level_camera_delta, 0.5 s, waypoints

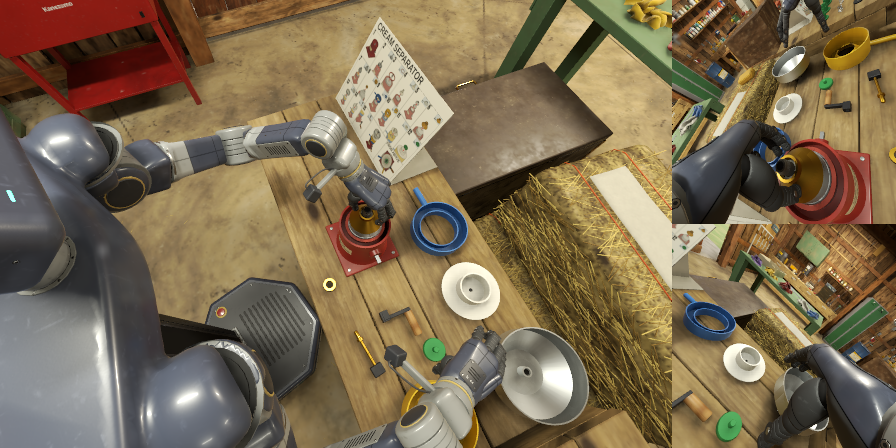R 237 649 7, 20 97 15, 77 -25 59, 96, tips 15 -12 123, 21 106 124, 4 106 125, -13 107 122, -28 104 102. L 70 657 314, 2 100 2, -88 1 47, 48, tips 15 -15 125, 24 -78 126, 6 -78 126, -10 -41 62, -22 -40 56. Base. Camera 864, -1 92 40, 100 1 0

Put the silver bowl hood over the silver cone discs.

R500500500 L491461545499500501520t500510500i499490500m500490500r500500503l500500503 B500500500
